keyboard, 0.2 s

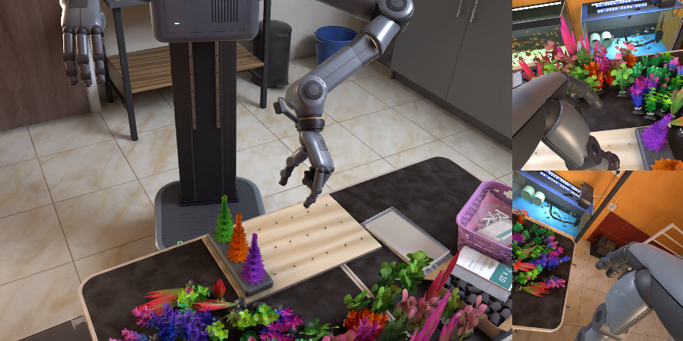R -291 415 883, 0 100 0, 15 0 -99, 96, tips 17 -13 122, 29 106 123, 6 107 125, -18 107 121. L 113 706 873, -41 89 -22, -68 -13 72, 44, tips 16 -5 123, 27 -87 125, 6 -44 75, -13 -40 66. Camera 929, 2 60 80, 100 -3 0

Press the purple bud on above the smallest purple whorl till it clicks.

esc
